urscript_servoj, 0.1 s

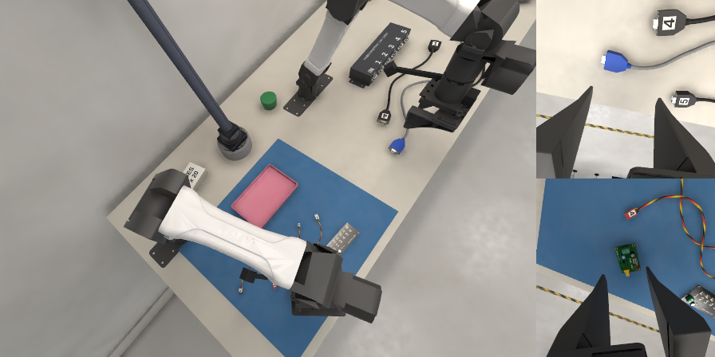R joints 17 27 85 66 93 -22, 408 -217 56, 5 -3 -100, -63 77 -5, 47. L joints -1 21 80 77 87 0, 392 294 117, 3 -6 -100, 0 100 -6, 75. Camera 453 -220 701, -38 25 -89, 76 63 -15
servoj([0.3007, 0.4733, 1.4853, 1.1491, 1.6148, -0.3876]) # right
rq_move(94) # right
servoj([-0.0098, 0.3700, 1.3881, 1.3492, 1.5152, -0.0070]) # left
rq_move(0) # left

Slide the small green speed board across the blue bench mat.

servoj([0.3007, 0.4804, 1.5025, 1.1327, 1.6132, -0.3972]) # right
